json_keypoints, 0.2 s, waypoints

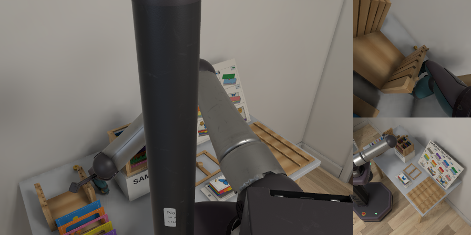R 380 464 23, 10 -10 -99, 71 71 0, 16, tips 15 30 124, 24 61 126, 6 62 125, -10 40 62, -21 39 56. Base. Camera -286 121 811, 81 10 -57, 12 -99 -1
{"arm": {"points": [367.5, 475.4, 141.6, 366.9, 450.9, 22.7, 392.2, 476.3, 22.8], "thumb": [15.0, 30.4, 123.8], "index": [24.2, 60.8, 125.8], "middle": [6.1, 61.7, 125.5], "ring": [-9.8, 40.4, 61.8], "little": [-20.9, 39.2, 56.0]}, "base": [0.0, 0.0, 0.000]}

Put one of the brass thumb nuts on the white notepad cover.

{"arm": {"points": [365.9, 477.3, 168.2, 370.4, 458.0, 49.4, 385.3, 472.9, 49.4], "thumb": [15.7, 34.3, 122.7], "index": [23.8, 58.7, 125.2], "middle": [6.0, 59.4, 124.0], "ring": [-9.9, 40.5, 61.6], "little": [-20.9, 40.1, 54.9]}}
